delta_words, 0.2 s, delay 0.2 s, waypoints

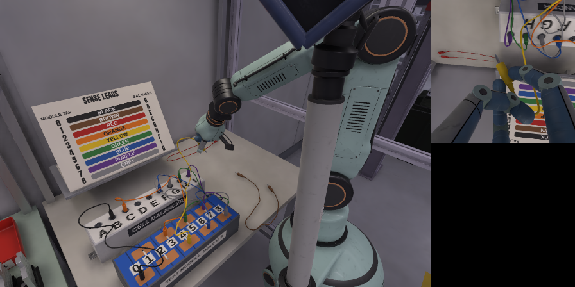R -35 449 690, -28 87 40, -94 -16 -30, 18, tips 0 28 100, 15 7 146, -6 -2 140. Base. Camera 742, 2 54 84, 100 -3 0

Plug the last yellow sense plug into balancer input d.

R left 91 down 1 near 71 tipnear 6 cw 11 tipleft 20 close 14t500500500i487494493m513501494 B499500500
